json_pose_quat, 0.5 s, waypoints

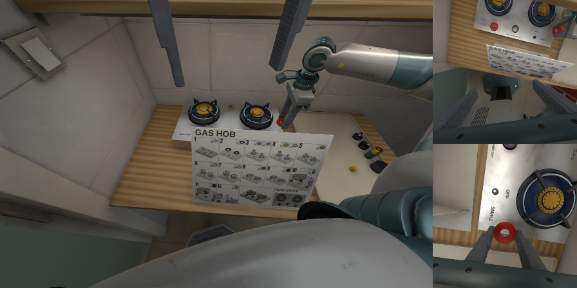R 473 -417 154, 1 0 -100, 94 -34 1, 50. L 309 -95 495, -1 -1 -100, 0 -100 1, 128. Base. Camera 125 -23 586, 58 -16 -80, -27 -96 0
{"right": {"position": [0.473, -0.417, 0.154], "rotation": [0.003, 0.819, 0.573, 0.002], "gripper": 0.050}, "left": {"position": [0.309, -0.095, 0.495], "rotation": [0.003, 1.000, 0.000, -0.003], "gripper": 0.128}, "base": [0.000, 0.000, 0.000]}

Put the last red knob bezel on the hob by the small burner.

{"right": {"position": [0.468, -0.321, 0.111], "rotation": [-0.002, 0.720, 0.694, 0.002], "gripper": 0.038}, "left": {"position": [0.310, -0.095, 0.495]}}
